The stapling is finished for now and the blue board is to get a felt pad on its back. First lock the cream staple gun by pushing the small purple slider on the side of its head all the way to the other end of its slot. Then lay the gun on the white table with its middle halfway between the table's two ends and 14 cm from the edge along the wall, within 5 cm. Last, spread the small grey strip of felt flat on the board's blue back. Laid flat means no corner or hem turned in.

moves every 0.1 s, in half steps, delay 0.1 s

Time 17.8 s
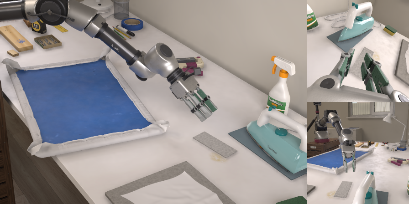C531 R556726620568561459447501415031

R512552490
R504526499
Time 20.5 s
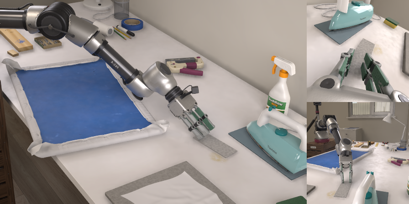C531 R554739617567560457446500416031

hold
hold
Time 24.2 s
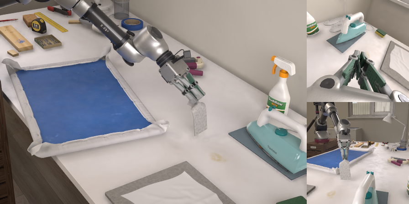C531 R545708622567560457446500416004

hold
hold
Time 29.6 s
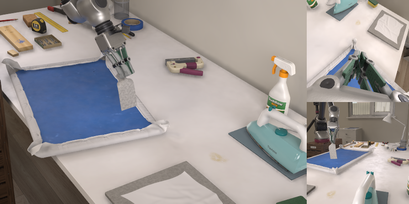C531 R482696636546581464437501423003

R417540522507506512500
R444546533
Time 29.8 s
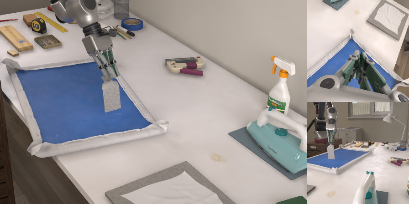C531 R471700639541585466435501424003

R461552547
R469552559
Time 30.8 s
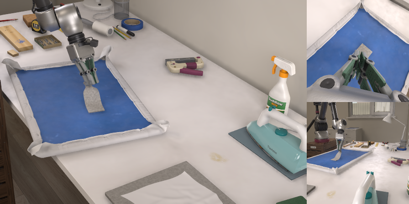C531 R453723670535586463428500431003

R466532566500512500500
R470528561500510500500
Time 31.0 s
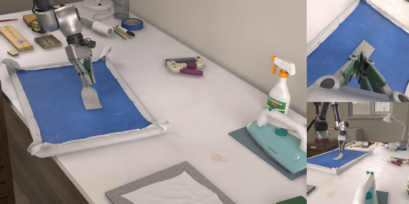C531 R450727677533586462425500434003

R475528552500508500500
R484530531500506500500
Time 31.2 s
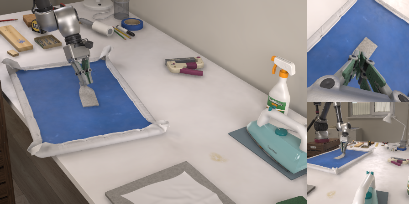C531 R447731684532586461422500437003

R492530512
R497520503
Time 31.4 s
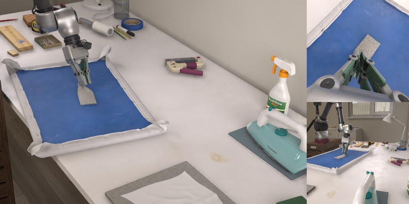C531 R445734688531586460421500439003

hold
hold
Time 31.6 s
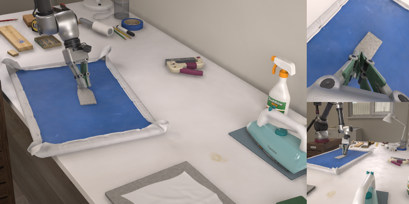C531 R445737688531586460421500439003

hold
R498496501
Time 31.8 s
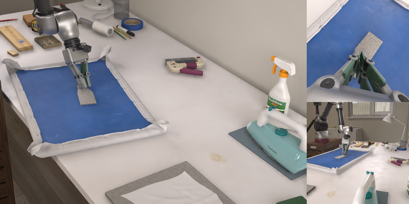C531 R445737688531586460421500439003

hold
hold
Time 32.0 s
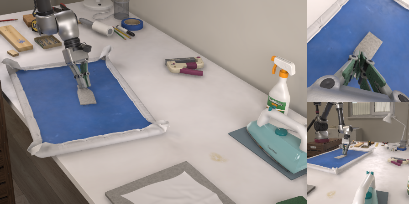C531 R445736688531586460421500439003

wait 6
R497496500500500500540
R497496500500500500540
R498498501500500500540
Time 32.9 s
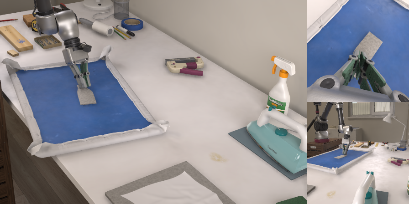C531 R445736688531586460421500439003

R498498501500500500540
R497498500500500500540
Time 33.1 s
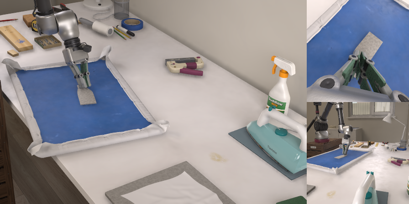C531 R445737689531586460421500439006

R497498500500500500535
hold
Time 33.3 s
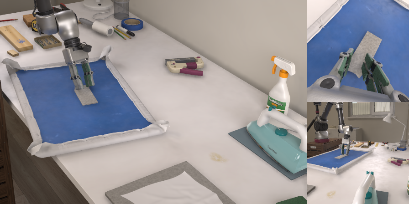C531 R445736688531587460421500439046

hold
R498494501
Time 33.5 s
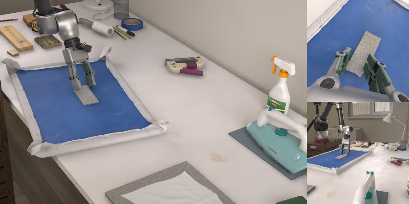C531 R445737688531587460421500439047

R497468500
R497438500
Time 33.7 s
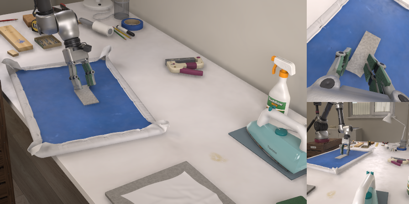C531 R445736689531587460421500439047

R492420506500502500500
R487420516500502500500
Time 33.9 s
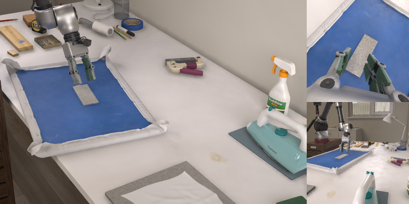C531 R445728689531587461421500439047

R484420521
R481424521
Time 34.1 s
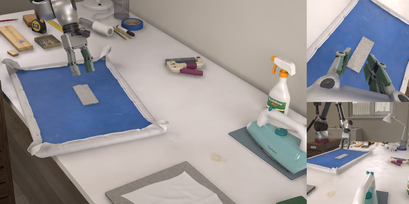C531 R443720691531587461421501439047

R486450514
R492480506
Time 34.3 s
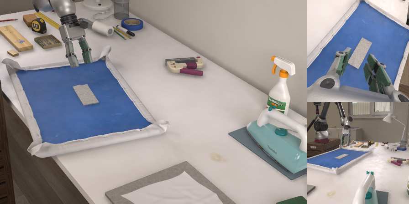C531 R442713693531587461421501439047

hold
hold
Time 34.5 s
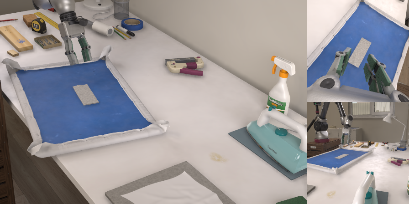C531 R441712693531587461421500439047

hold
hold
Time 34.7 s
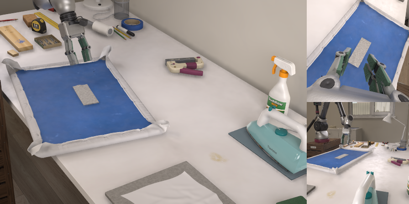C531 R441712693530587461421500439047

hold
hold
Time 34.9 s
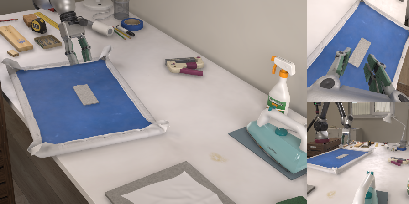C531 R441712693530587461421500439047

hold
R497498500
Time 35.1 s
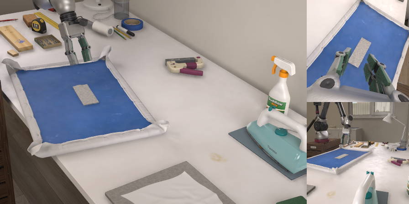C531 R441712693530587460421500439047

hold
hold
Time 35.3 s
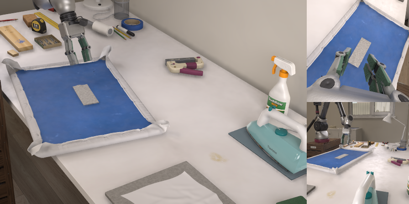C531 R441712693530587460421500439047

done
